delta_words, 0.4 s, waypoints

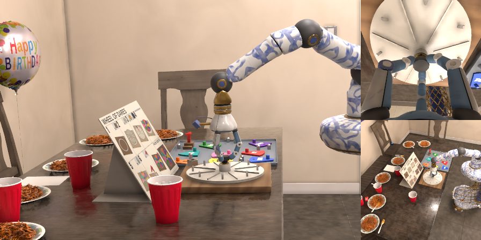R 128 446 1931, 0 100 0, 55 0 83, 29, tips 0 -22 146, 22 8 146, -17 14 145. Base. Camera 1292, -1 16 99, 100 5 0

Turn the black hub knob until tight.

R right 0 cw 1 open 5t500496500i502502500m497501500 B500500500
